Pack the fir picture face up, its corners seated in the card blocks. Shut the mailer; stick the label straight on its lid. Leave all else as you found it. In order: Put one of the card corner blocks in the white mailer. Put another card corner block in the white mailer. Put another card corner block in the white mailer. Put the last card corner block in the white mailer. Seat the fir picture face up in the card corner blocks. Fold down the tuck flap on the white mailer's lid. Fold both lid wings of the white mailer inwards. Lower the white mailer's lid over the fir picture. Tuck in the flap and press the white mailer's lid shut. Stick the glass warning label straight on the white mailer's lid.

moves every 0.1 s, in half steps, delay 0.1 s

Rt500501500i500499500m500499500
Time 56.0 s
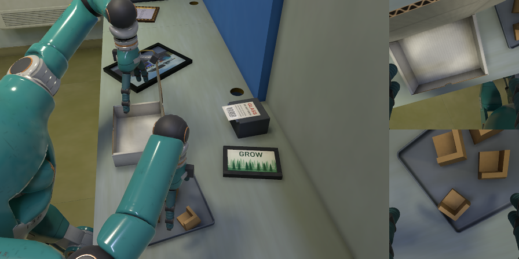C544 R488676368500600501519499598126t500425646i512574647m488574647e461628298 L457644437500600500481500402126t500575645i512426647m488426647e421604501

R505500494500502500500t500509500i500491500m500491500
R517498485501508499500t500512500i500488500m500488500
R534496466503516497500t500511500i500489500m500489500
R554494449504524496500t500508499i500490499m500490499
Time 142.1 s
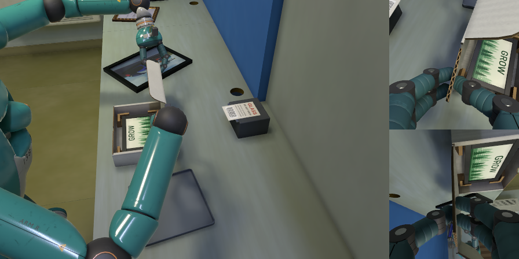C544 R480656419491565576400495492000t500493645i512507646m488508646e461639307 L468656486526577441411495455000t500506645i512494646m488490647e379615519

R479500502497562500500e492520503 L486498492500468500500
R480500506497566500500e495532531 L487498491501460501500
R482498510499568499500e500536558 L487498488503450500500
R485498513499568499500i500486493e504536581 L488498483503440500500
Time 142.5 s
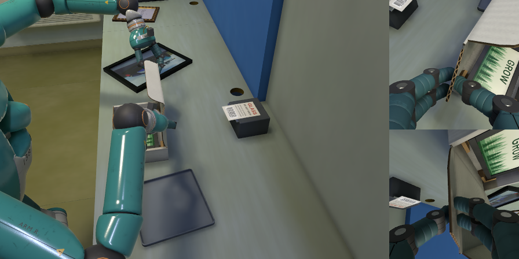C544 R477656419523567571406496535000t500493645i512506646m488508646e460642307 L466656485539578450424496435000t500506645i512494645m488489647e369612522

R486498515497564500500 L488498481501438501500i500515492m500522489
R486498515497560500500 L491496478500442500500
R489498517497560500500 L494498478500442500500
R491498519497560500500 L495498476503442500500
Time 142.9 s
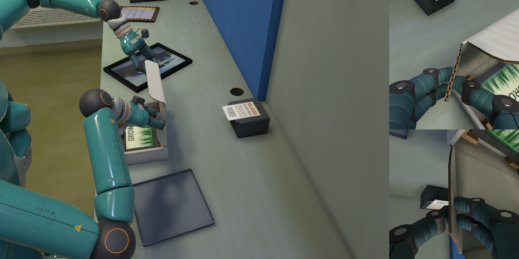C544 R474656421553568551433497574000t500493645i512506646m488508646e460649325 L464656483555579474459498409000t500505645i512493646m488489647e361604523

R491498519497556500500 L499498477503446500500
R489498520497546500500e515454583 L502498480501454499500
R492500520497540500500e550378563 L502498483501458499500
R496498519496540499500e550340563 L504498484501458499500
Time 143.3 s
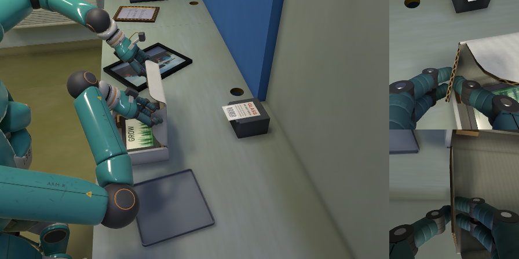C544 R473656424569568525467498594000t500493645i512506646m488507645e460646346 L463656480561579499498500400000t500505644i512493646m488490647e366606523

R501500517497550500500e525338584 L506498481503450500500t500480488i500518491
R499498518497558500500e497360596 L506498479503444500500
R499498516496548502500e483410580 L506498481503452500500
R500494511497534500500e482446554 L505496486503466500500
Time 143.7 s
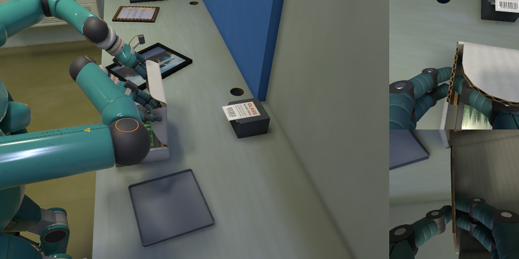C544 R472657426574568498503501600000t500493645i512507646m488507646e466614362 L464656478558579522534501406000t500505644i512492646m488490647e378612519

R499498507499518501500e488476527 L504498490501482501500
hold
L503498497500500500500
hold
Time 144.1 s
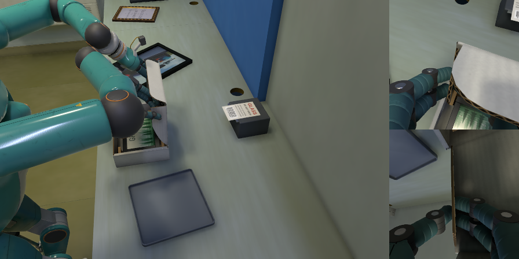C544 R473656427573567485519501598000t500493645i512507646m488507646e464607369 L464655477553578532549502413000t500505644i512492646m488490647e386614516

Rm500486493 Lt500481489i500517492m500520490
R499498501499494501500t500511495i500493497m500493497e504488496 L500498500500506500500t500490495i500508497m500510496
R499498499500486503500t500499500i500500501m500501500e508480486 L499498501500514500500t500501500i500500501m500500501
R500498494501472501500t500498500i500502500m500502500 L497500506499528501500t500502500i500498500m500498500
